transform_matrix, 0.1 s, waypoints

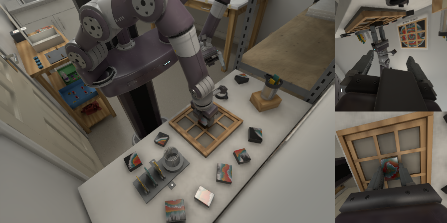R 397 56 37, -1 19 -98, 100 0 -1, 41. L 279 224 134, 78 -62 -11, 60 68 43, 94. Base. Camera 652 -283 611, -54 34 -77, 64 76 -12
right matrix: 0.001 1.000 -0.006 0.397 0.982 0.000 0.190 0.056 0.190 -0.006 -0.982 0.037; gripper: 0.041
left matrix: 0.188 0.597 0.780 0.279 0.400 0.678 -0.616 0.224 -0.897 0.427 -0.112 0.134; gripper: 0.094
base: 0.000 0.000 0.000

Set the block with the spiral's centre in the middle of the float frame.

right matrix: 0.007 1.000 0.006 0.397 0.982 -0.008 0.189 0.057 0.189 0.005 -0.982 0.032; gripper: 0.032
left matrix: 0.189 0.597 0.780 0.279 0.401 0.678 -0.616 0.224 -0.897 0.429 -0.111 0.134
